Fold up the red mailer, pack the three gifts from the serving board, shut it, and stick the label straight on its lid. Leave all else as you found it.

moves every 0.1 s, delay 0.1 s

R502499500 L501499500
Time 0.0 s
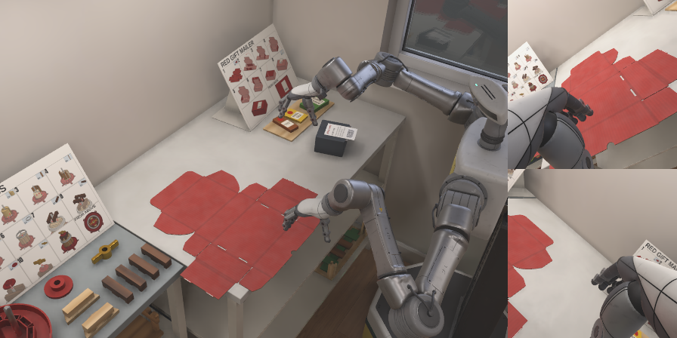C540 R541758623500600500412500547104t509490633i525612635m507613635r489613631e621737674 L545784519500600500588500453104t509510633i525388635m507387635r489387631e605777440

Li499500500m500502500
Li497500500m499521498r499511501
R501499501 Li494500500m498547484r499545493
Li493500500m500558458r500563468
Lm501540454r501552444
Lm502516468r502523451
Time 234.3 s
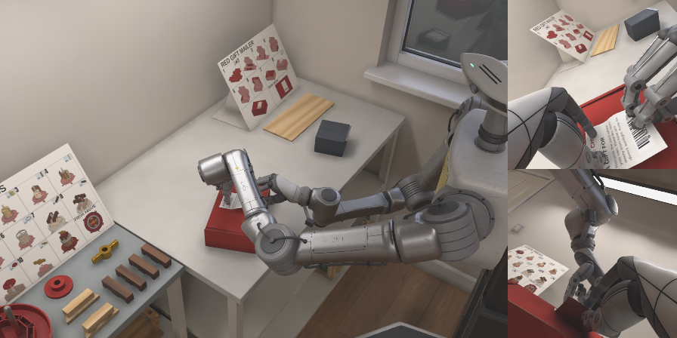C540 R504787557415550516451414512000t517543634i525559636m506559635r489552631e639797574 L484791561508600501498501400012t515469634i516430635m507453581r489456572e521741461

Rt498489500i500508500m500507500r500512500
Rt498490500m500505500r500512501
Rt499492500r500508501
Ri500501500
Lt500501500
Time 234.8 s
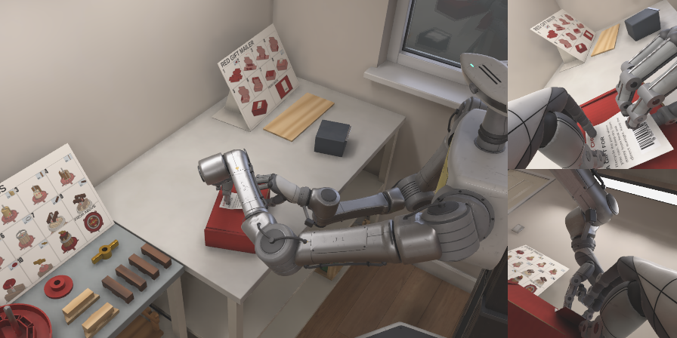C540 R503787556415550516451413512023t515528634i525567635m506567635r489568632e639797574 L484791561508600500498500400011t515469635i516429636m507453581r489456572e521741460

Rt500500501
hold
Rt500502500 Li499496500
Rt500503500
Lt500501500
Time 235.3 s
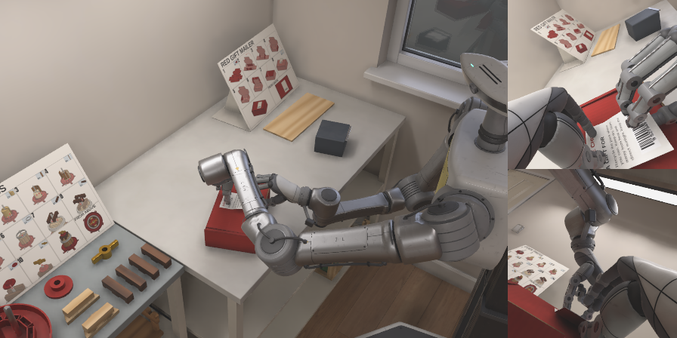C540 R503787556415550516451413512022t515529634i525568635m506567635r489568632e639797574 L484791561508600501499501400012t515469634i516429635m507453581r489456572e521741460

Rt500503500
R500500501 Lt500502500i499497501
R499500502 Lt500499499i500499500
Rt500501500 Lt500491498i501507499m500500498r500500498
Lt501483496i502514496m500500496r500500497
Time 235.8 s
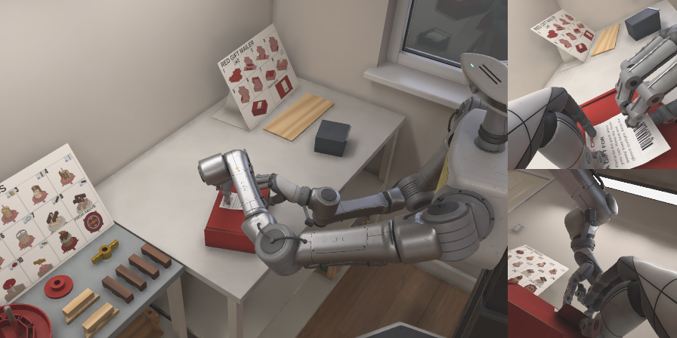C540 R503787557415550516451414512018t516533634i525568635m506567635r489568632e639797574 L484791561508600501499501400012t515469634i516429635m507453581r489456572e521741461

Lt502475492i504523492r500500497
R501500500 Lt501481493i503521492m500500497r500500497
R502499499t500499500 Lt499496499i501506499m500500497r500500497
R504499499 Lt498502501i500500501m500500497r500500497
R505499499 Lt498506502i500497502m500500497r500500497
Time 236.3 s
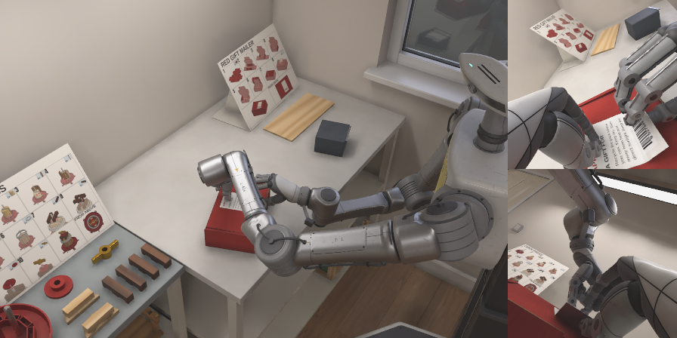C540 R503787557415550516451414512020t515531635i525568635m506567635r489568632e639797574 L484792561508600501498501400000t518454630i518443631m507453574r489456566e521741460

R505498499t500502499 Lt498507502i499494502m500500497r500499497
R507497499 Lt498509503i499493503m500500497r500499497
R509497498t501504499 Lt498509503i498491503m500499498r500499499
R512497497 Lt498510503i498491503m500499500r500499501
R514497496t501505498 Li498491503m500500502r500500503
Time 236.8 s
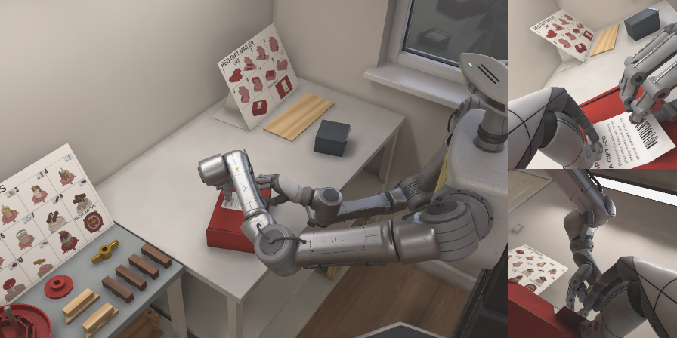C540 R506787556415550516451413512022t515530635i525568635m506567635r489568632e642797574 L484791561509600501498501400000t517458631i518440633m507452571r489455563e521741460

R516496496t501506498 Lt498509502m500501504r500501503
R517496497t500501500 L500507498t498509503i498491503m500501504r500501503
R513498498e510500502 Lm500500503r500501503
R506499499 Lm500500502
Lm500500502r500500502
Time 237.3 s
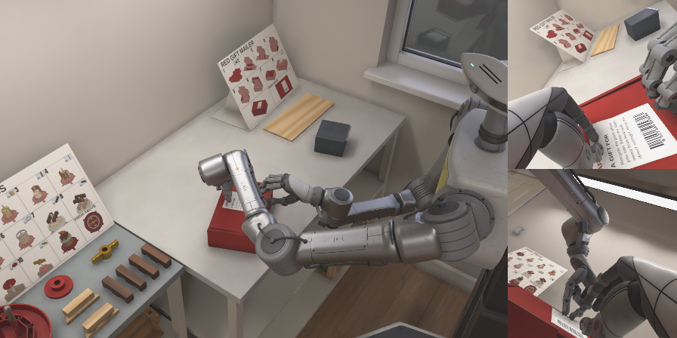C540 R513785555415550516451413512017t516534634i525568635m506567635r489568632e648798574 L484791561508600500498501400000t517460632i518440633m507453576r489456568e521741461

Lt498509502
hold
Lm500500501
R501499501t499497500i500503500m500503500r500503500 L501506498r500500501
R504496505t499494500i500506500m500506500r500506500 L504499497i498490502
R508494511t498491500i500509500m500509500r500509500 L509494496
R510492515t498489500i500510500m500511500r500510500 L519493495
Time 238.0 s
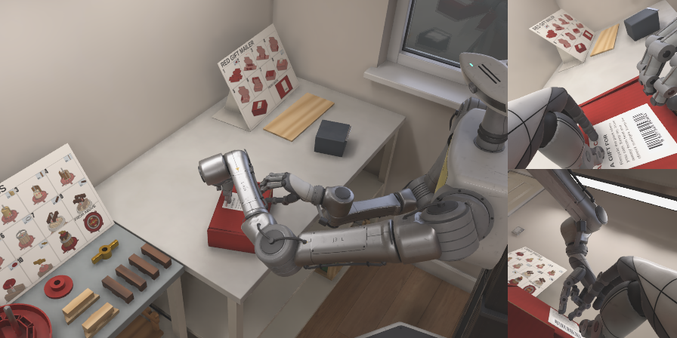C540 R514785557415550516451414512026t515530634i525572635m506572635r489572632e649798574 L485791561508600500498500400006t516466633i517434634m507453578r489456570e521741460

R511492516t498489500i500511500m500511500r500511500 L526496494t500502501i500497501m499500502r500500502
R507494510t498489500i500511500m500511500r500511500 L521504495
Rt499492500i500508500m500508500r500508500 L510509497
hold
hold
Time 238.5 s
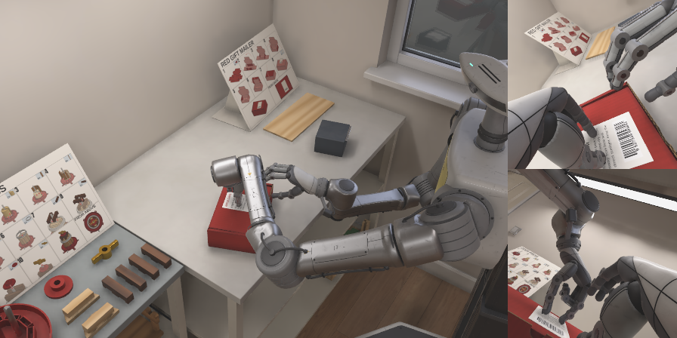C540 R517782562415550516451414512058t513514634i525588635m506588635r489588632e652797578 L493791559508600500498501400012t515469634i517430635m506453580r489456572e522745454

L500500500500500500500
R501499500 Li499499500
hold
L501500499
hold
L501501499
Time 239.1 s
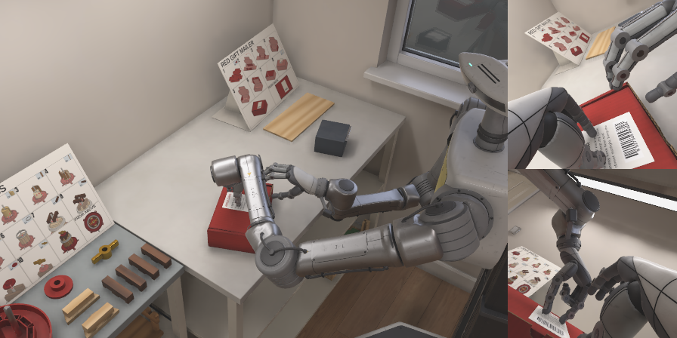C540 R517782562415550516451414512059t512513634i525588635m506589635r489589632e652797578 L493791559508600501498501400012t515469635i516429635m506453580r489456572e522745454

L502505499t500500499
L502507498499500499500
L502508498
L503506498
L506499497
L513494496
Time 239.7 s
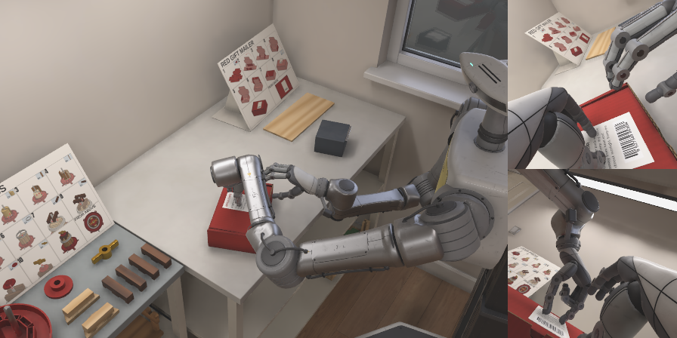C540 R517782562415550516451414512059t512513634i525588635m506589635r489589632e652797578 L493791559509600500499501400012t515469634i516429635m506453580r489456572e522745454

R501499499 L524493494t500500501
L528497494
L520507496
L508512498
L502509500
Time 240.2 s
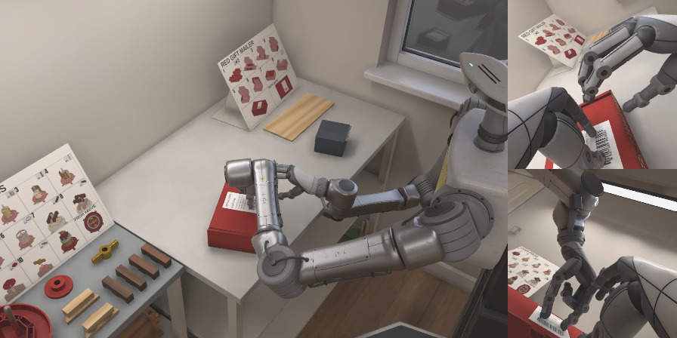C540 R517782562415550516451414512059t512513634i525588635m506589635r489589632e653797578 L503791557509600500499500400012t515470635i516429635m506453580r489456572e523748449

L501508499
hold
hold
L501495499
R500499500 L501482497t500501499i500498500
R500494501 L499472486500497500500t499505499i501495500
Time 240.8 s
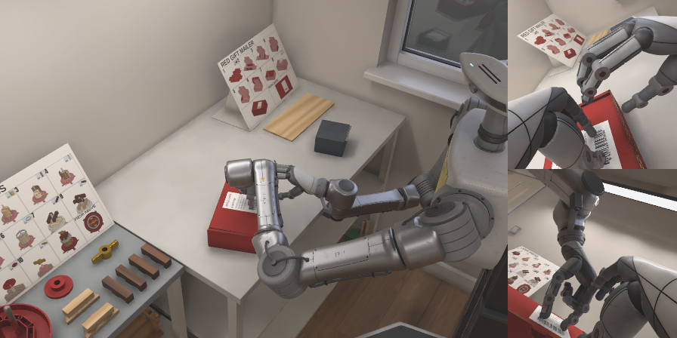C540 R517782562415550516451414512059t512513634i525588635m506589635r489589632e652797578 L503790557509600500498500400012t515469634i516429635m506453580r489456572e523748449

R501488502 L497471471500493500500t499508500i501492500
R500483503 L495474455500490500500t498510500i500490500
R499480503 L493476447500488500500t498511500i499489500
R498479504 L492478444500487500500t498510500i499490500
R498480505 L492479443500487499500
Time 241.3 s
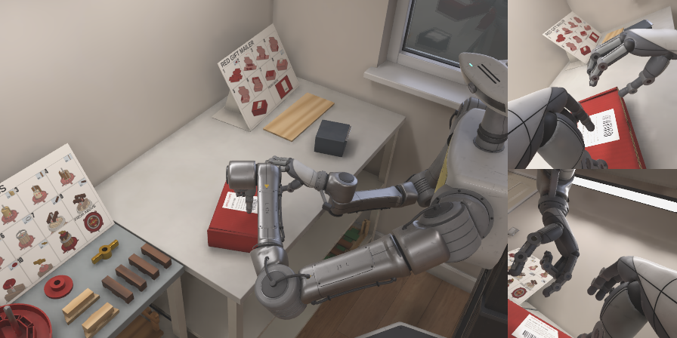C540 R516774564415550516451414512059t512513634i525588635m506589635r489589632e650796580 L500775535508600502517500401034t513484634i516414635m506453580r489456572e522744427

R499480506 L492478444500487499500
R499481505e490494513 L493479448499487500500
R500487503 L496486466499492500500
hold
hold
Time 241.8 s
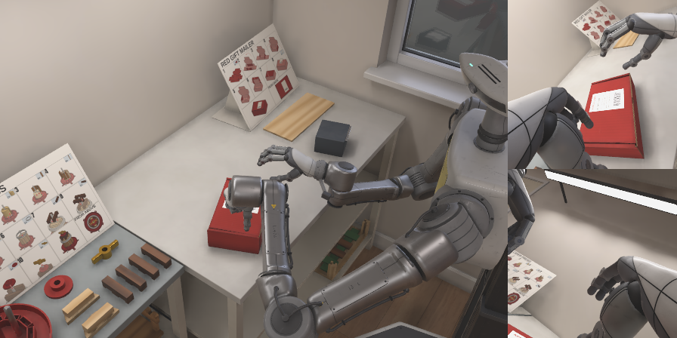C540 R515767566415550516451414512059t512513634i525588635m506589635r489589632e646794585 L497768514508600503533500405038t512487634i516411635m506453580r489456572e526740408

hold
L501499500
hold
R503498499
L501499499
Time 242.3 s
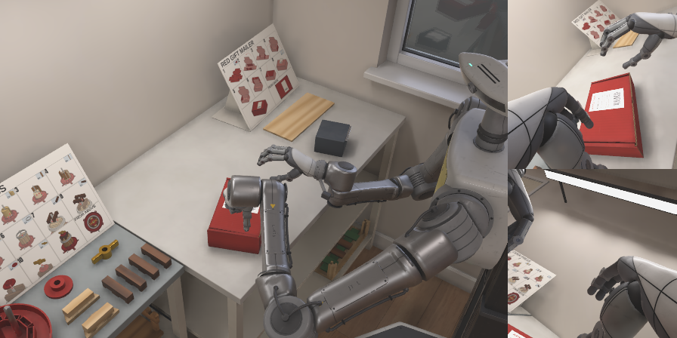C540 R515767566415550516451414512059t512513634i525588635m506589635r489589632e646794585 L497768515508600503532500405038t512487634i516411635m506453580r489456572e526740408

hold
R501499500
hold
hold
hold
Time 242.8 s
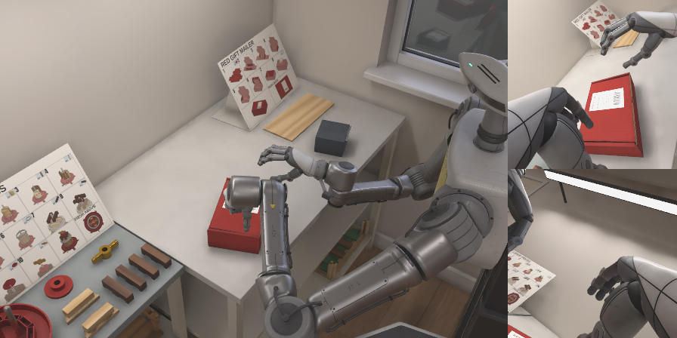C540 R515767566415550516451414512059t512513634i525588635m506589635r489589632e646794585 L497768514508600503532500405038t512487634i516411635m506453580r489456572e526740408

hold
hold
hold
hold
hold
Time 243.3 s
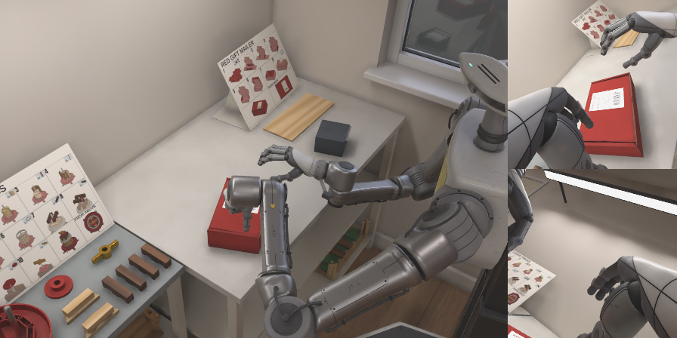C540 R515767566415550516451414512059t512513634i525588635m506589635r489589632e646794585 L497768514508600503532500405038t512487634i516411635m506453580r489456572e526740408

done
